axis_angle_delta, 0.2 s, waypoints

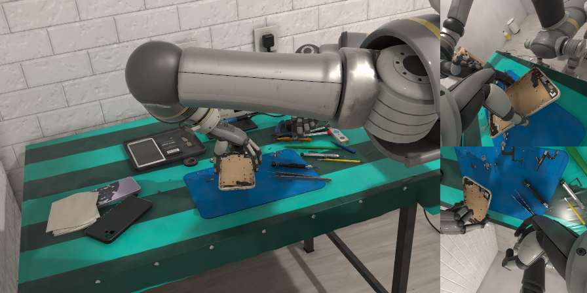R 579 180 144, -83 56 0, 0 0 -100, 18, tips 14 18 91, 14 61 91, 5 36 62, -8 33 56, -18 33 50. L 576 324 83, -3 -1 -100, 30 95 -1, 72, tips 11 4 104, 20 -81 105, 6 -82 105, -8 -36 47, -18 -35 42. Camera -275 594 636, 84 -24 -48, -32 -94 -10

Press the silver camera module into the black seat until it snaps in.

right position: 0.0 0.1 0.0; rotation: 0.10 0.68 0.73 0.2; gripper: 1.8; thumb: 0.0 -0.1 0.0; index: 0.0 0.0 0.0; middle: 0.0 0.0 0.0; ring: 0.0 0.0 -0.1; little: 0.0 0.0 0.0
left position: 0.8 0.7 -3.4; rotation: -0.14 -0.17 -0.98 0.4; gripper: 5.8; thumb: 0.2 -3.0 0.0; index: -0.1 1.9 0.0; middle: 0.0 1.0 0.0; ring: 0.0 0.1 0.1; little: 0.0 0.0 0.0
